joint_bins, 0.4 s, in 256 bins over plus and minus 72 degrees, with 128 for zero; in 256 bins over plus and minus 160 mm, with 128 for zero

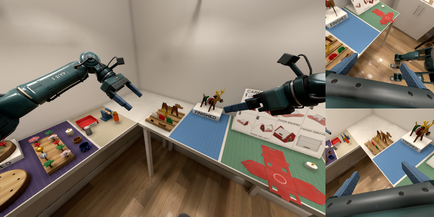R joints 71 62 -40 122 -97 74 19, 479 -192 355, 61 48 -63, 61 -80 -1, 110. L joints 91 54 -72 83 -52 84 -56, 505 200 329, 0 -73 -68, -100 0 0, 110. Torso joints 385. Base. Camera 118 15 536, 84 14 -52, 16 -99 0

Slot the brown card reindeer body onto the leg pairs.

141 132 114 127 124 127 138 255 128 128 128 128 128 128 128 255 128 128 128 128
